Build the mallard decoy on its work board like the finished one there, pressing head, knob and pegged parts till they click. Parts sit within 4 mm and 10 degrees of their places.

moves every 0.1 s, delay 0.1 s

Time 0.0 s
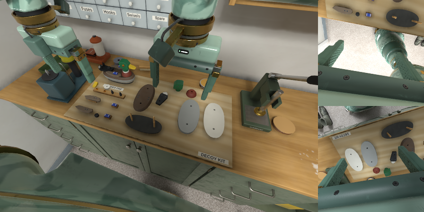C553 R512561307500600500406500534110e579510280 L439566324500600499594499465110e377524290 E520553

hold
R505498497500501500500 L504499500
R512497493500503500500 L511498501
R524498487500506500500 L523500503e513487516
R537502480500507500500 L535504504501500500500e521484524
R544505476500508500500 L535507503
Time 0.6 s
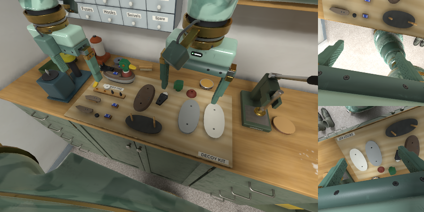C553 R519561303500600500408500540110e585510278 L446566325500600499594499466110e380520293 E520553

R546507475500508500500 L526508502
R545509474499507500500 L514506501
R545510474499507500500
R545510475499507500500
R546511475500507499500
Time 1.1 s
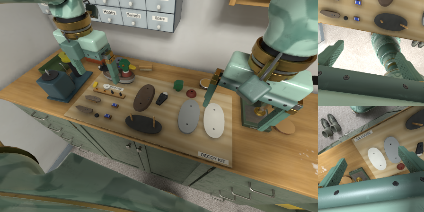C553 R543565290499600500415499552110e609513265 L455569326500600500594500466110e387514301 E520553

R546512475500508499500
R545512474499508499500
R545512474499507499500
R545513475500507499500
R545514476500507500500
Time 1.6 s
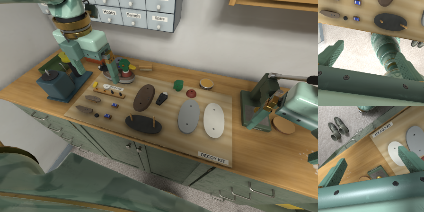C553 R567572277500600500422500563110e627520241 L455569326501600500594499466110e387515301 E520553

R545514476499507500500
R545515475499508499500
R544517475500508499500
R537517479500507499500
R527515485499506499500
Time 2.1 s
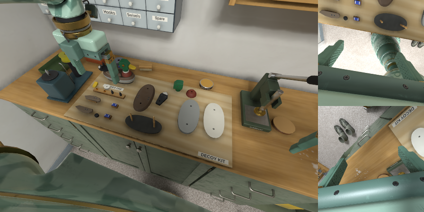C553 R590580265499600501432499573110e635530210 L455569326501600500594499466110e387515301 E520553

R516511492499504499500
R507505497
R502501499500501499500
hold
hold
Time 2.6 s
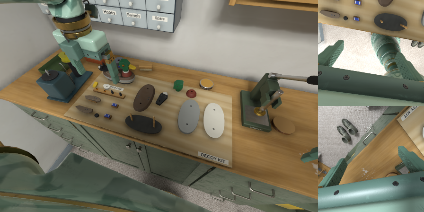C553 R596584262500600500436500577110e635534200 L455569326501600500594500466110e387515301 E520553

E490501
L500500500 E466502
E439503
E424504
E431504
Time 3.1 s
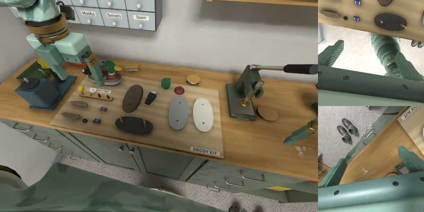C554 R590584276500600500425500566110e638534221 L441569318500600500598500480110e378514283 E512553

E455502
hold
hold
hold
hold
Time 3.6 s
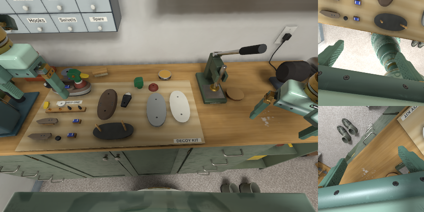C554 R580584293500600500413500550110e637533249 L424569305500600500600500500110e370514257 E500554

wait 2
B500501500
B502509501
B506521502
B509533503
B512544504
B514552505
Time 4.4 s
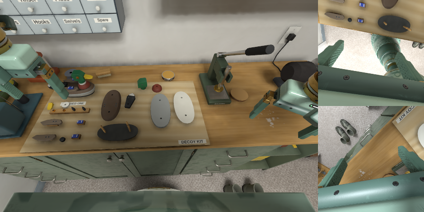C554 R579584293500600500413500550110e636533250 L424568305500600500600500500110e369514258 E500554

B515557506
B515558506
B514556506
B513551505
B511543504
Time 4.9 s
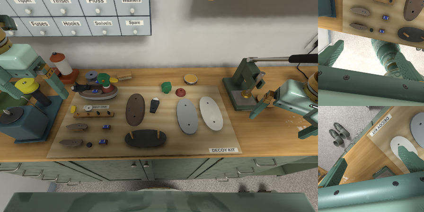C554 R580584293500600500413500550110e637533249 L425569305501600500600499500110e370514257 E500554

B509533503
B506521502
hold
hold
hold
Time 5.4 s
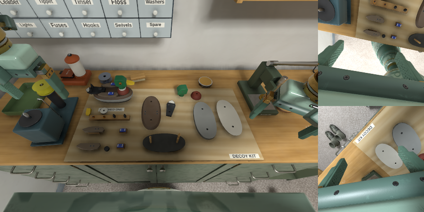C554 R580583293501600500413500550110e638533249 L425569305501600500600499500110e371514257 E500554

hold
hold
R498499500
hold
hold
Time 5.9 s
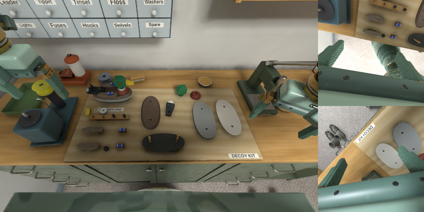C554 R580584293500600500413500550110e637533249 L425569305501600500600499500110e370514257 E500554

hold
hold
L500501500
R500506500e500510501 L500506500e499511503
R500515500e500522503 L500514500e497525505
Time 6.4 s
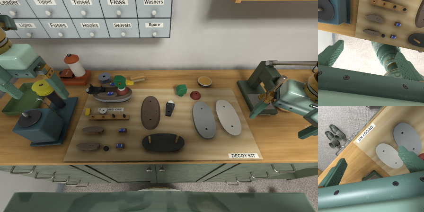C554 R580584293500600500413500550110e637533249 L425569305501600500600499500110e370514257 E500554

R500522500e501528502 L500522500e497533506
R500524501e501528502 L500524501e497533506
R500521500500500500500e501525502 L500521500e498530505
R500519499e501525502 L500519499e498529504
R500515499e501526502 L500516499e498530504
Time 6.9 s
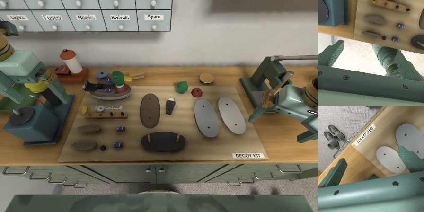C554 R580586291500600500413500549110e637538248 L424571303500600500600500500110e368521258 E500554

R500509499e500520502 L500509499e498524504
R500502499
hold
hold
hold
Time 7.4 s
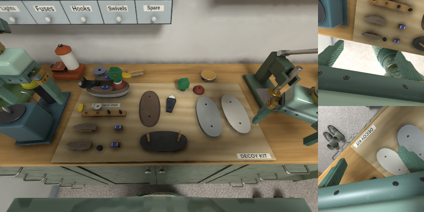C554 R580583289500600500413500549110e637539247 L424568300500600500600500500110e367524257 E500554

R500499503500507500500 L500502502500508500500
R500498506500516500500 L501506504500516500460
R501501512500525500500 L501517506500525500460
R502506517500531500500 L501528509500531500460
R502510520500534500500 L501534510500534500461
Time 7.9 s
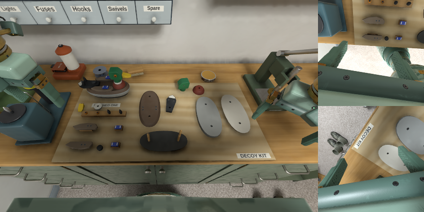C554 R580583292500600500426500567110e637540249 L425572302500600500598500479080e368525259 E500554

R501512522501534500500 L501536510500535501500
R501513522501534500500 L501536509500535501500
R502514522501534500500 L501537509500535500500
R502515522501534500500 L501537509500535500500
R501515521500534500500 L502537509500535500500
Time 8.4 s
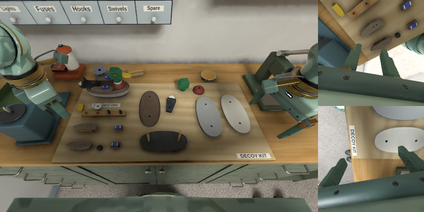C554 R580590303500600500480500598110e635544256 L425591307500600499566500425041e369534263 E500554

R501515521500535500500 L501536508500535500500
R502516522501535500500 L501534507500533500500
R502517521501534500500 L501527505501528500500
R502517520501534500500 L500518503501521500500
R502517520501534500500 L500508500500511500500
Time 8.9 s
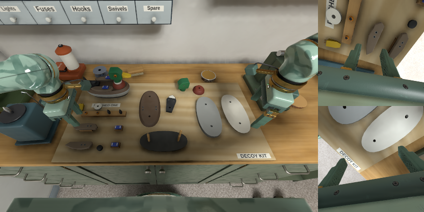C554 R581598315500600500543500590110e631551263 L426609311500600499511499401041e371543267 E500554

R501517520500534500500
R501517519500534500500
R501517519501534499500 L500500500
R501517517501534499500
R501517514501533500500
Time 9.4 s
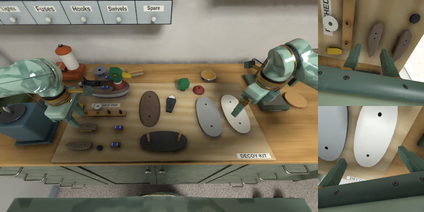C554 R582608326500600500588500547110e626558269 L426611312500600499501499400041e371544267 E500554

R501514510501527500500
R501510505501520500500
R500505501500511500500
hold
hold
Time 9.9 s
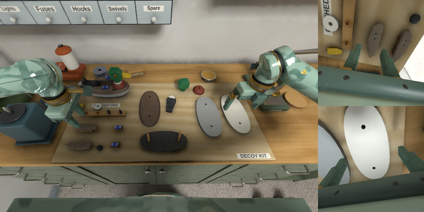C554 R582614330500600500600500505110e623564270 L426611312500600499502499400041e371544267 E500554

R500499500
hold
hold
R499510499
R499520499
R500524499
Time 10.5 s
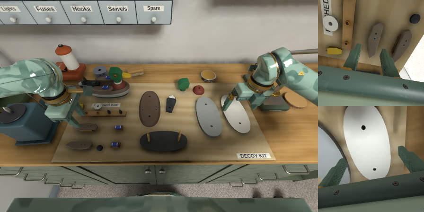C554 R582617330500600500600500505110e623565271 L426611312500600499502499400041e371544267 E500554

R500521499
R500513499
R500504499500500499472
hold
R499499500500500500500
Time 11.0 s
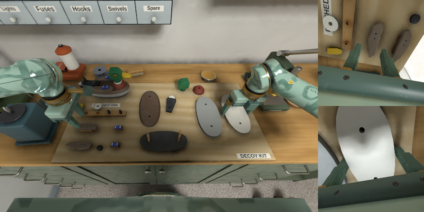C554 R582625330501600500600499505094e621568270 L426611312500600499502499400041e371544267 E500554

hold
R500497499500499500500
R499488499500496500500
R496477498500491500500
R487466495500484500500
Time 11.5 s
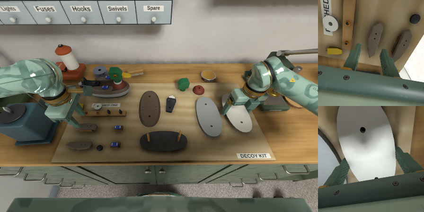C554 R581621330501600500600499509094e622567270 L426611312500600499502499400041e371544267 E500554

R476460490500479500500
R466462486500476500500
R459469484499476501500
R455475482499477501500
R453479481499477501500
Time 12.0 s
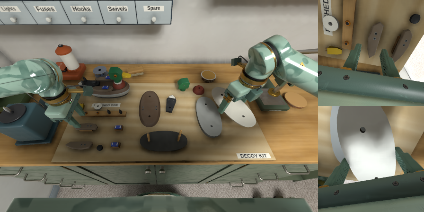C554 R566603324500600500588500547094e621559276 L426611312500600499502499400041e371544267 E500554

R451483480500477500500
R450486480500477500500
R450489480500477501500
R450491480499477501500
R450493479499477501500
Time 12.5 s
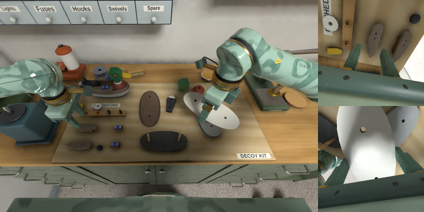C554 R540596313500600500560499580094e609556290 L426611312499600499502499400041e371544267 E500554

R449494479500477501500e462491526
R449496479500477501500e458488525
R450498480500477500500e455492522
R452502481500475500500
R457506482500476501500
